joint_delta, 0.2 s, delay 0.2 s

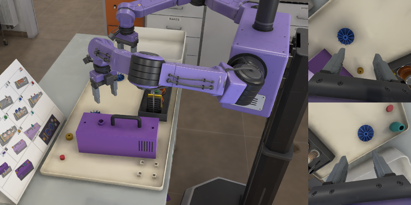R joints 101 23 69 69 78 94 -64, 607 -134 978, 0 0 -100, 98 -21 0, 59. L joints 106 29 61 80 84 86 -11, 575 159 962, -1 0 -100, -51 -86 1, 69. Torso joints 786. Base. Camera 66 1076 1742, 25 -75 -62, -94 -33 2

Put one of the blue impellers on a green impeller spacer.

R501501500502500500501500 L425469490363511462322500 B500500500
